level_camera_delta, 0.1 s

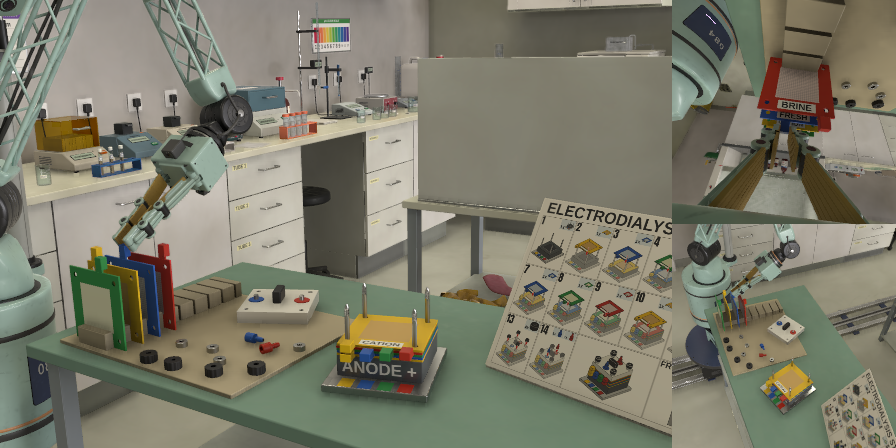R -398 361 1447, -48 57 -66, 81 0 -59, 16. Base. Camera 1397, -1 23 97, 100 3 0

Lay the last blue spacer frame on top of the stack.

R500500500500500500495 B500500500
